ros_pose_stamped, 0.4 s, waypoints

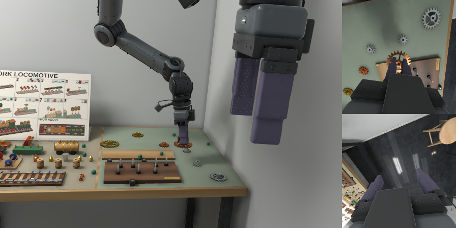R 303 -437 414, 0 0 -100, 0 -100 0, 94. L 296 328 92, 15 -3 -99, -20 -98 0, 17. Base. Camera 192 -791 514, 4 96 -28, 100 -2 7
right_pose: {position: {x: 0.3027, y: -0.4372, z: 0.4145}, orientation: {x: -1.000, y: 0.000, z: 0.000, w: 0.000}}
right_gripper: {position: 0.0940}
left_pose: {position: {x: 0.2965, y: 0.3280, z: 0.0922}, orientation: {x: 0.992, y: -0.102, z: 0.076, w: 0.007}}
left_gripper: {position: 0.0167}
base: {forward: 0.0000, left: 0.0000, turn_left: 0.000}

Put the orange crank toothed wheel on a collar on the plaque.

right_pose: {position: {x: 0.3027, y: -0.4373, z: 0.4145}, orientation: {x: -1.000, y: 0.000, z: 0.000, w: 0.000}}
left_pose: {position: {x: 0.1776, y: 0.2468, z: 0.0924}, orientation: {x: 0.997, y: -0.004, z: 0.076, w: 0.000}}
left_gripper: {position: 0.0004}
